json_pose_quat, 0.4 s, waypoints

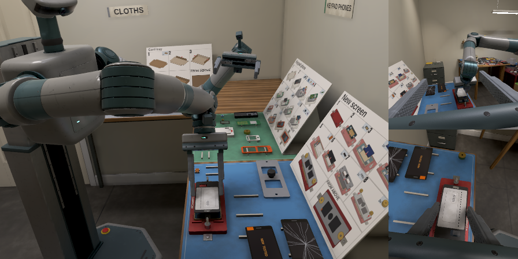R 590 -171 56, 12 -53 -84, -98 -22 0, 68. L 627 174 312, 4 -100 -7, -99 -5 12, 128. Camera 770 -853 576, -26 87 -42, 96 26 -7
{"right": {"position": [0.590, -0.171, 0.056], "rotation": [0.176, 0.748, -0.601, 0.221], "gripper": 0.068}, "left": {"position": [0.627, 0.174, 0.312], "rotation": [0.501, 0.557, -0.474, 0.463], "gripper": 0.128}}

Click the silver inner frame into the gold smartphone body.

{"right": {"position": [0.590, -0.171, 0.037], "gripper": 0.063}}
